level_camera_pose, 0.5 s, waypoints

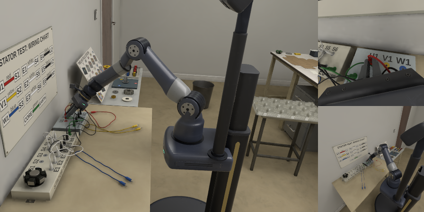R -437 721 1366, -62 71 -33, -47 0 88, 10. Base. Camera 794, 3 42 91, 100 -7 0
R391680591438571467453500588010 B500500500

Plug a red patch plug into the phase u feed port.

R391683591438571467453500588000
